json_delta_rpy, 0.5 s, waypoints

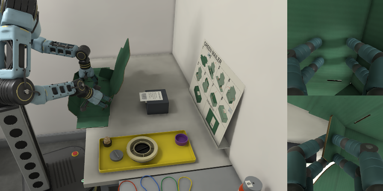R 341 -158 841, 65 25 -72, -34 94 2, 0, tips 19 -11 129, 19 2 128, -19 2 128, -19 -11 130. L 302 75 798, 1 0 -100, -97 26 -1, 37, tips 19 25 131, 19 -28 132, -19 -27 131, -19 27 131. Base. Camera 106 -1173 1615, 32 74 -59, 91 -41 -1

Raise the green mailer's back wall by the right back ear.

{"right": {"position": {"x": -19.1, "y": -46.0, "z": -6.1}, "rotation": {"roll": -6.4, "pitch": -11.7, "yaw": -0.3}, "thumb": {"thumb_x": 0.0, "thumb_y": 24.1, "thumb_z": -14.3}, "index": {"index_x": 0.0, "index_y": -31.3, "index_z": -25.1}, "middle": {"middle_x": 0.0, "middle_y": -32.1, "middle_z": -27.1}, "ring": {"ring_x": 0.0, "ring_y": 38.0, "ring_z": -31.0}}, "left": {"position": {"x": -14.9, "y": -46.9, "z": -3.2}, "rotation": {"roll": 0.0, "pitch": 0.2, "yaw": 0.0}, "thumb": {"thumb_x": 0.0, "thumb_y": 3.2, "thumb_z": -0.2}, "index": {"index_x": 0.0, "index_y": 3.3, "index_z": -1.1}, "middle": {"middle_x": 0.0, "middle_y": 1.4, "middle_z": -0.5}, "ring": {"ring_x": 0.0, "ring_y": -0.1, "ring_z": 0.1}}}
